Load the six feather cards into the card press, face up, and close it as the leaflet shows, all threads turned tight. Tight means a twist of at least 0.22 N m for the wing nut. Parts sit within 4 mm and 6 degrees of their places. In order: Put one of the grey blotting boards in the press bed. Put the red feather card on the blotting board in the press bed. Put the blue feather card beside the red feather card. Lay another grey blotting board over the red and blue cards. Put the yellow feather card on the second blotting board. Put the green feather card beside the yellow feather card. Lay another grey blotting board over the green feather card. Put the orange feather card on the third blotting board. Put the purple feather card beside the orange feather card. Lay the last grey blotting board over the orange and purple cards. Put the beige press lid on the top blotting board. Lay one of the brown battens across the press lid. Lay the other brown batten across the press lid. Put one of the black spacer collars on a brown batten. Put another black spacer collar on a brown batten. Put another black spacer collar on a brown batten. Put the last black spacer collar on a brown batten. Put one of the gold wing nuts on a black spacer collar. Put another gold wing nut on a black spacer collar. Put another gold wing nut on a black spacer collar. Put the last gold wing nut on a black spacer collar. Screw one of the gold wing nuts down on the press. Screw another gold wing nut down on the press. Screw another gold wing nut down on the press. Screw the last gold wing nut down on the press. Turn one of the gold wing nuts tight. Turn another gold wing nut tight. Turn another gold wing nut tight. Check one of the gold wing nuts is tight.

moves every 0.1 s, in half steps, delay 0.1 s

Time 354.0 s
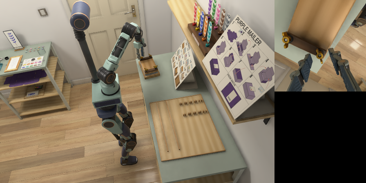C547 R467822658501600501455501411047e459705584

R500500500500382500500
R502500500500384500500
R502500500500380500500
R500500500498382500500
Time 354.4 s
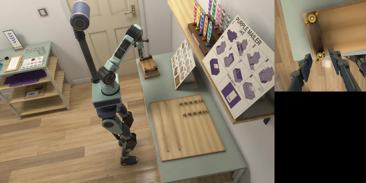C547 R467822658501600501542500409047e466709581

R500500500498392500500
R500500500500432502500
R502500500
R500500500500498500500
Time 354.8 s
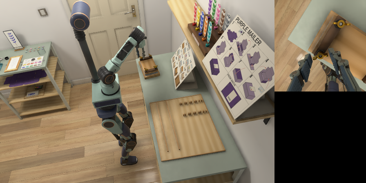C547 R467822658500600500588500452047e471713579

hold
R500500500500500500480
hold
hold
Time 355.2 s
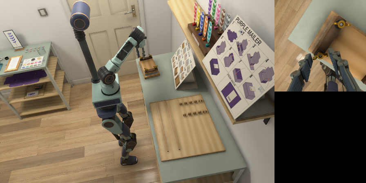C547 R467822658501600500588500452041e472714579

hold
R500500500500508500500
R498502500500550500500
R498502500500594498500
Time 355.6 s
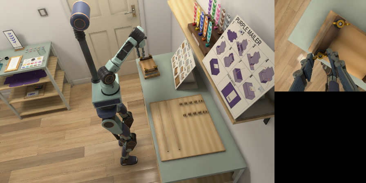C547 R467822658501600500584500446036e471713579

R498502500500614498500
R498502500500618500500
R496502499500618500500
R496502499502616500500
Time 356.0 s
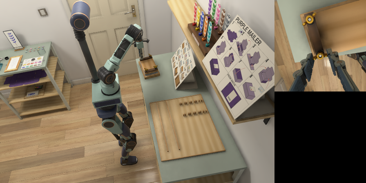C547 R467822658501600500515500401036e465709582

R496502501502616500500
R496502501500618500500
R496502501500616500500
R496502501500614500500
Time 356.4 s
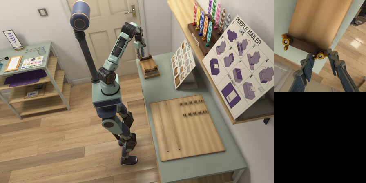C547 R467822658501600501432501427036e458704585

R496502501502616500500
R496502501502616500500
R496502501500618500500
R495502503500618500500
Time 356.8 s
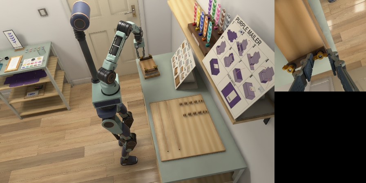C547 R467822658501600501400501506036e450702588

R495502503500616500500
R495502503500618500500
R495502503502616500500
R495502503502610498500
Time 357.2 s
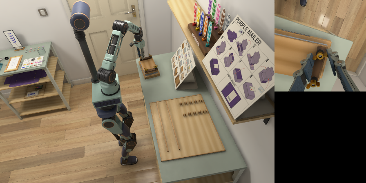C547 R467822658501600500441500581036e443701591

R495502503500568500500
R497502504500524500510
hold
hold
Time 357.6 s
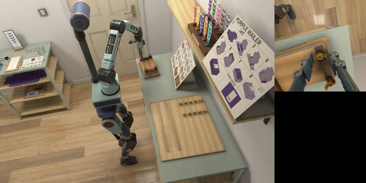C547 R467822659502600500480500598042e438700593

hold
R500500500500490500500
R498500500500450500500
R498500500500406500500
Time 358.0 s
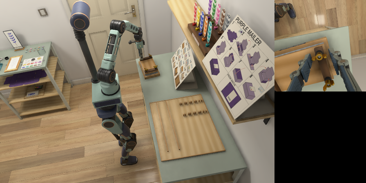C547 R467822659502600500472500596047e438700593

R500498498500386500500
R500500498498382500500
R500500500498380500500
R500500500498382502500
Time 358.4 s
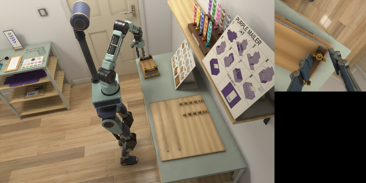C547 R467822659502600501409501542047e445701590

R500500498498380502500
R500502500500382500500
R500500500500382500500
R500500498498382500500
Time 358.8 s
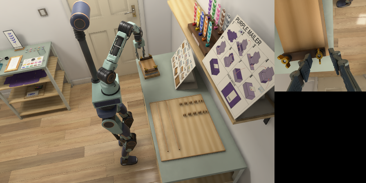C547 R467822659501600501411502455047e453703587

R500500498498382500500
R500500500500382500500
R500500500500384500500
R500502500498392500500
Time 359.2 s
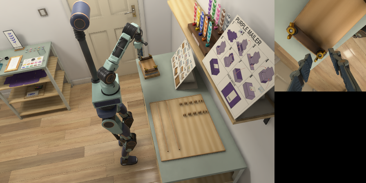C547 R467822658501600501480501402047e460706584

R500500500498432500500
R500500500
hold
hold
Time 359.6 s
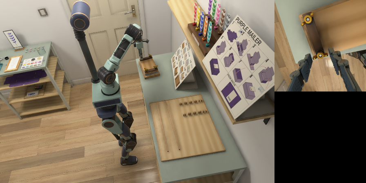C547 R467822658502600500521500402047e464708582

R500500500500500500480
hold
hold
hold
hold
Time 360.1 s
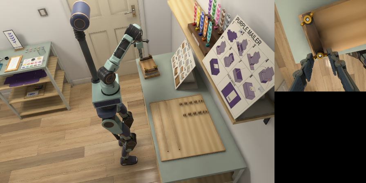C547 R467822658502600500521500402037e464708582

hold
R500500500502508502500
R502500500502548502500
R502500500502592502500
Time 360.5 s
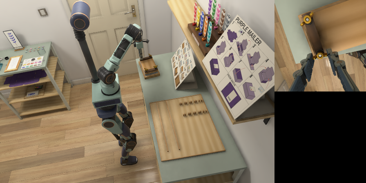C547 R467822658501600500519500402036e464708582

R502500500500612500500
R502500500500614500500
R500500500500616500500
R500500500498616500500
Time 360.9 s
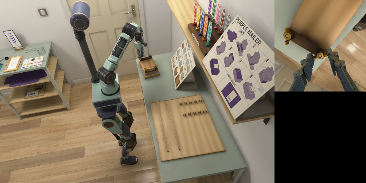C547 R467822659500600501445501417036e458705584

R500500500498616500500
R500500500498614500500
R500500500500614500500
R498500500500616500500
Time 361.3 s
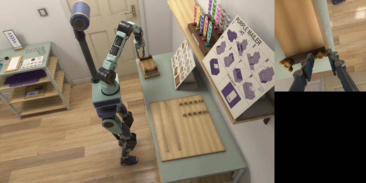C547 R467822659500600501401500489036e451702588

R498500500500616500500
R498500500500616500500
R498500502500616500500
R498500502500614502500
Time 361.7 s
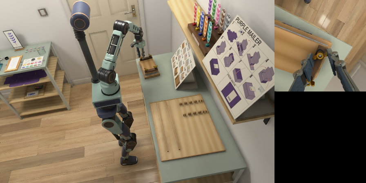C547 R468822659501600501428500570036e443701591

R498500502500614502500
R498500502500606500500
R497500504500566500500
R497500504500524500500
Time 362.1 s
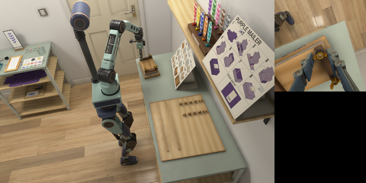C547 R468822658500600501504499600036e437701594

hold
hold
R497500504500498500513
hold
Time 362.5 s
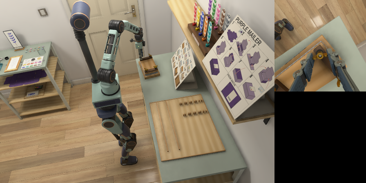C547 R468822658500600501516499599036e436701594

hold
hold
hold
hold
R505458495500486500500
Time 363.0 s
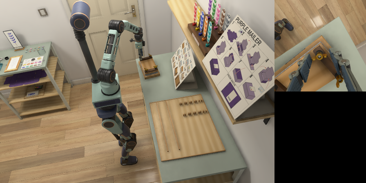C547 R467822659500600501515499599050e436701595

R510416489500470500500
R517386480500452500500
R522380471500440500500
R529376468498436500500
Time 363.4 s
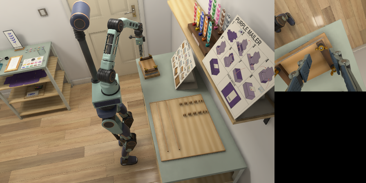C547 R469807657501600501494499600050e436694587

R531378464498434500500
R539382455498432500500
R547400442498434502503
R561446428500434502500
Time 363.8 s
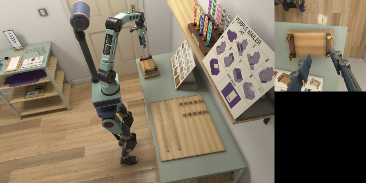C547 R476780648501600501447500585050e436684573

R570498419500434500500
R565554425498434500500
R551592443498436500500
R541618453498434500500
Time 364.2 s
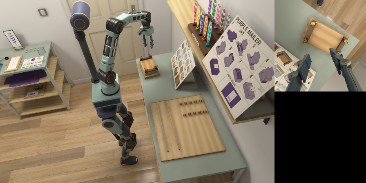C547 R490777632501600501413500549053e440681563

R532620462500434500500
R529624466500434500500
R527620470500436498500
R517600480500454498500
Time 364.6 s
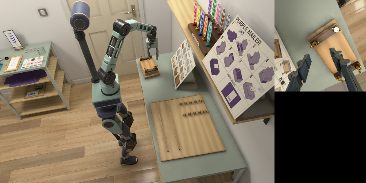C547 R498804623500600500400500500053e452687565

R506576489500470500500
R503540496
hold
R500500500502500498500
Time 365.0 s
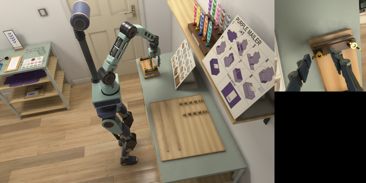C547 R501821620500600500403500475053e460694567

hold
hold
R500500500500500500474
hold
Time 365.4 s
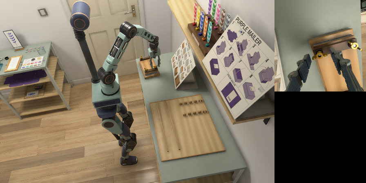C547 R501821620500600501403501475053e460693567

hold
hold
hold
hold
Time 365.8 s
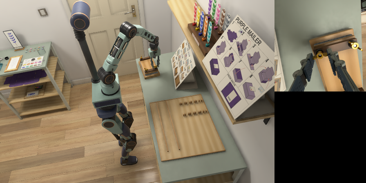C547 R501821620500600501403501475037e460693567

R498500500498508500500
R500500498498546500500
R500500498498586500500
R500500498498606500500
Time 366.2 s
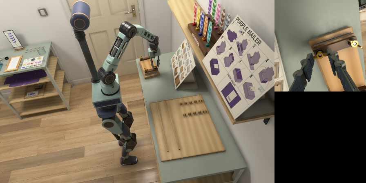C547 R501821620501600500401501489036e459693568

R500500498500608500500
R500500498500610500500
R500500500498610500500
R500500500498608500500
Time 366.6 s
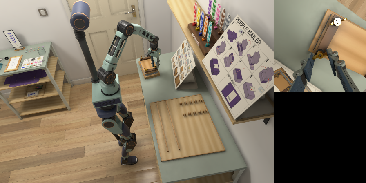C547 R501821620501600500423500564036e454693573

R498500500500608498500
R498500500500608498500
R500500502500606500500
R500500502500608500500
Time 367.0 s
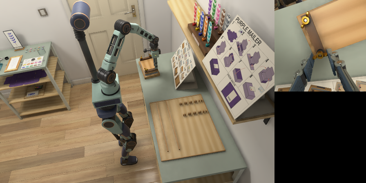C547 R501821619501600500495500600036e449693578

R500500502500608500500
R500500502500608500500
R500500502500608498500
R500500502500606498500
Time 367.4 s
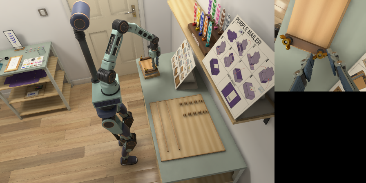C547 R501821619500600500569500572036e444694583

R502500502500608500500e471514534
R502500502500608500500
R502500502498606498500
R502500502498610498500
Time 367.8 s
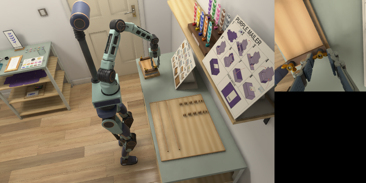C547 R501821619500600500600500500036e438697590

R502500502500610498500
R504500503500606498500
R504500501500598498500
R504500501500562498500
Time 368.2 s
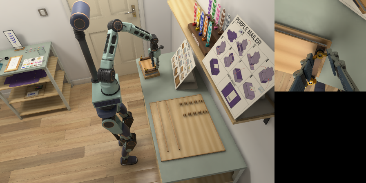C547 R500821619500600500567500426036e433701596

R504500501498522498510
hold
hold
R500500500500498500500
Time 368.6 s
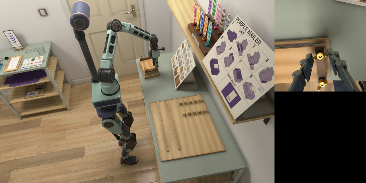C547 R501821619501600500544499410044e431702598

R500500500
hold
hold
R500500500500450500500
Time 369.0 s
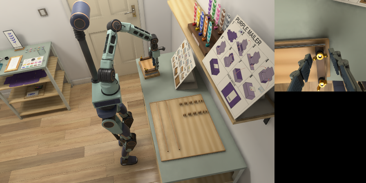C547 R501821619501600500545499411047e431702598

R500500500500400500500
R502500498500384500500
R502500500500382502500
R500500500500384502500
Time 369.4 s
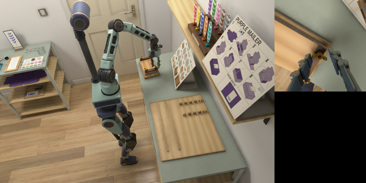C547 R501821619501600500592499461047e435699593

R500500500500382500500
R500498500500382500500
R500498502500384500500
R502500502500384502500
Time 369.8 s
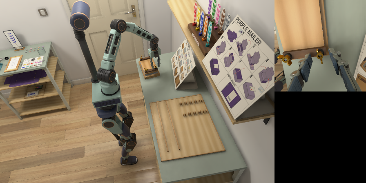C547 R501821619501600499588499548047e441696587

R500500500500384502500
R500500500500384502500
R498500500500380500500
R498500502500380500500
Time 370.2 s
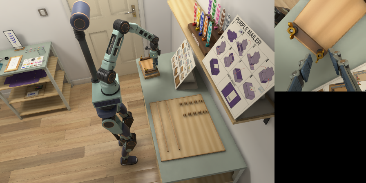C547 R501821620501600499518501598047e447694581

R498500500500382502500e522496477
R500500500500384502500
R500500500500384502500
R500500498500382500500
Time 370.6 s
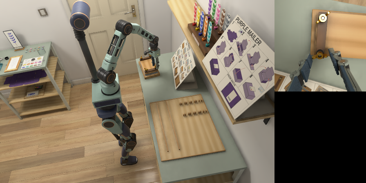C547 R501821620501600500434501575047e452693575

R500500498500382500500
R498500500500382502500
R500500500500382502500
R500500498500384500500
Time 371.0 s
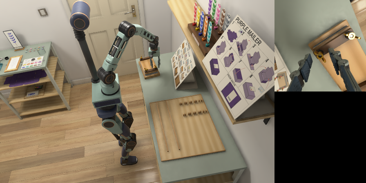C547 R501821620501600500400501496047e458693569

R500500498500382500500
R500500500500382502500
R500500500500384502500
R500500500500384500500
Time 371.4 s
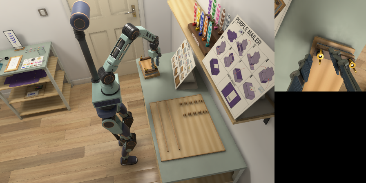C547 R501821619501600500441500420047e464694563

R500502498500380500500
R502502500500382500500
R502500500500390502500e524514477
R500500500500432502500
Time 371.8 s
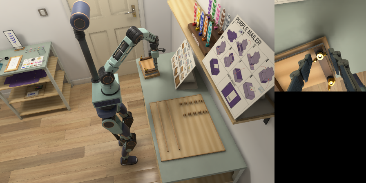C547 R501821619501600500526500403047e471697557

R500500500500476500500
hold
hold
R498500500500502500480
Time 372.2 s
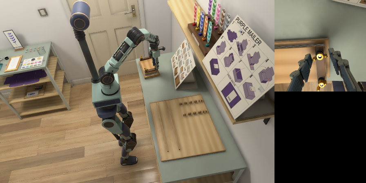C547 R501821619501600500545499411047e472698555

hold
R500500500
hold
hold
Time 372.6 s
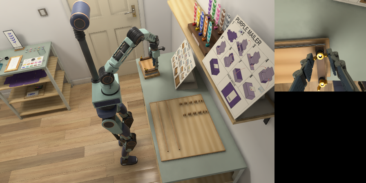C547 R501821619501600500544499410037e472698555

hold
R500500498500524500500
R498500500500570500500
R498500500502600500500
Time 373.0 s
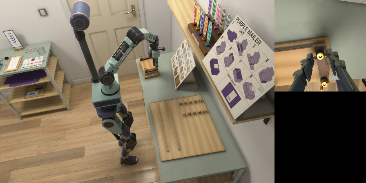C547 R501821619501600500531500405036e471698556

R496500499502608498500
R496500501500610500500
R496500501500610500500
R496500501500610500500
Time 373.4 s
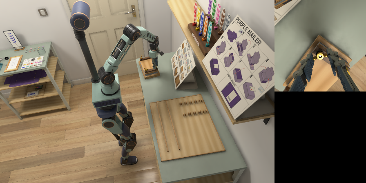C547 R501821619501600500450501413036e466695561

R496500501500608500500
R496500501500610500500
R497500504502608500500
R497500504502610500500
